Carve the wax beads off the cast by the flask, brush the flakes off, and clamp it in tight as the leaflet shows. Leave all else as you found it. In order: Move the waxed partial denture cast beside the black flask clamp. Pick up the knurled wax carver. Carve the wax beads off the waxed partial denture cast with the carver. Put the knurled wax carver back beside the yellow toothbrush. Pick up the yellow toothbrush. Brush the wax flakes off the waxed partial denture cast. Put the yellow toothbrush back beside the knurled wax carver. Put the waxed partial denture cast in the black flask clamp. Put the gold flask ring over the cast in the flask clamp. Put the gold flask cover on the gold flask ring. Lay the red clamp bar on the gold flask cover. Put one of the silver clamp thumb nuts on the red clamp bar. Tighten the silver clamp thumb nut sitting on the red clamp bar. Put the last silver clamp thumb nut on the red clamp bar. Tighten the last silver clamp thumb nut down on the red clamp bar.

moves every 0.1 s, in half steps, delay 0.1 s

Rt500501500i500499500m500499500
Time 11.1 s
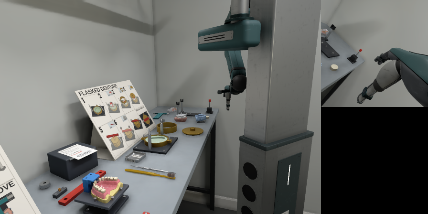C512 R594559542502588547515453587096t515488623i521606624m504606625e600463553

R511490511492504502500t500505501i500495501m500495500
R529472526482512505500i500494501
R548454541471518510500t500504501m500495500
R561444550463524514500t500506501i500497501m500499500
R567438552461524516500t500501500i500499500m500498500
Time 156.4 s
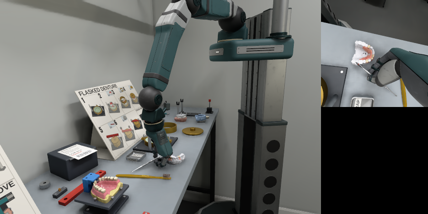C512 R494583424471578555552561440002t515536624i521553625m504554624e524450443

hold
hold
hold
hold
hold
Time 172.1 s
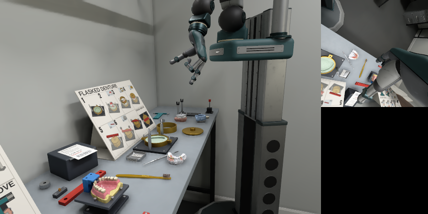C512 R521507438429570508549557434072t515487623i515606624m506543575e567374481

hold
R500500502
hold
hold
B500500496
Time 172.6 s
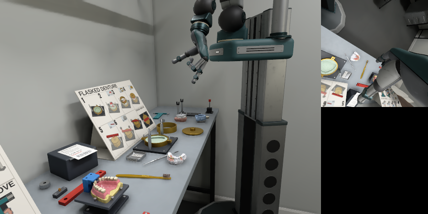C512 R521507439429570508550558435072t515487623i515606624m506543575e568374482

B500500488
B500500477
B500500468
R498500502 B500500459
B500500451
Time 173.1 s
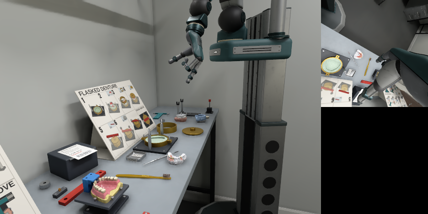C512 R516507446431570515543558431072t515487623i515606624m506543575e566374485

B501500443
B501500437
B500500431
B500500426
B500500422
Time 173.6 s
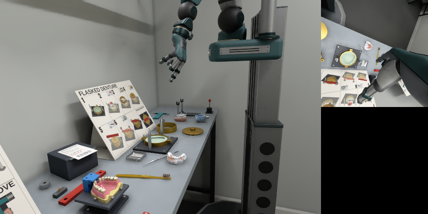C512 R504507468436570531526558422072t515487623i515606624m506543575e562374494

R500500502 B501500420
B501500418
B500500417
B500500418
B500500420
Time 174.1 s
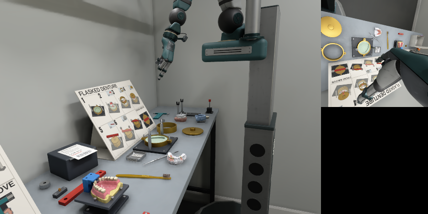C512 R498507498448570549501558418072t515487623i515606624m506543575e561374505

B501500423
B500500427
B500500432
B500500438
B501500445
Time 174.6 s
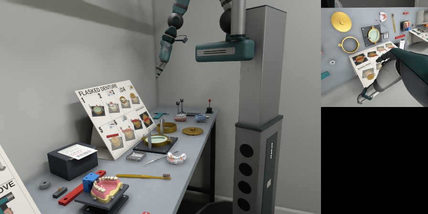C512 R500507525463570561480558421072t515487623i515606624m506543575e563374515

B501500453
R498500500 B500500461
B500500470
B500500479
B500500489
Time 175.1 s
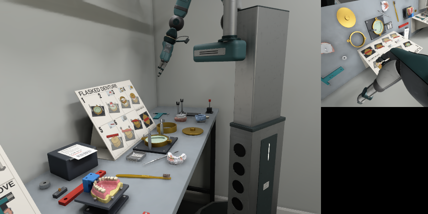C512 R504507538471570565469558424072t515487623i515606624m506543575e565374520

R500500500 B498500494
B493500489
B486500477
B478501463
B471501451
